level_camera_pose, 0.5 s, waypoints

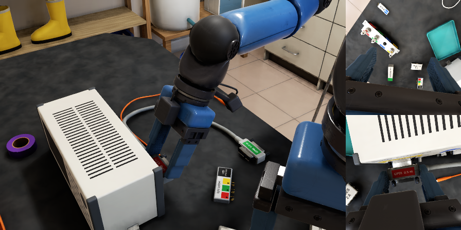R -27 439 449, -38 90 -24, -53 0 85, 59. L 115 274 152, -3 100 -1, -91 -2 41, 94. Camera 513, -1 61 80, 100 2 0
R493610362462590476447500585059 L529569288497600499409498541094

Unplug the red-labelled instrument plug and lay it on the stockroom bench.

R499610366464591478447500585049 L530568289497600499409498541094
